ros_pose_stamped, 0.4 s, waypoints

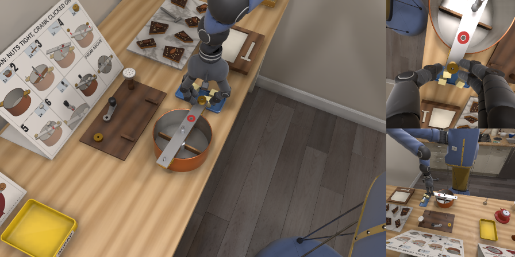R 703 -124 114, -1 0 -100, 95 31 -1, 36, tips 0 -30 176, 15 29 178, -15 29 178. Camera 467 454 901, 22 -50 -84, -86 -50 7
pose: {position: {x: 0.7027, y: -0.1238, z: 0.1143}, orientation: {x: -0.586, y: -0.810, z: 0.002, w: 0.002}}
gripper: {position: 0.0361}
thumb: {thumb_x: 0.0000, thumb_y: -0.0298, thumb_z: 0.1763}
index: {index_x: 0.0152, index_y: 0.0286, index_z: 0.1778}
middle: {middle_x: -0.0152, middle_y: 0.0291, middle_z: 0.1777}

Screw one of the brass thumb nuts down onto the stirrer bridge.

pose: {position: {x: 0.7050, y: -0.1258, z: 0.1161}, orientation: {x: -0.284, y: -0.959, z: 0.001, w: 0.003}}
gripper: {position: 0.0367}
thumb: {thumb_x: 0.0000, thumb_y: -0.0304, thumb_z: 0.1762}
index: {index_x: 0.0152, index_y: 0.0287, index_z: 0.1778}
middle: {middle_x: -0.0152, middle_y: 0.0289, middle_z: 0.1777}
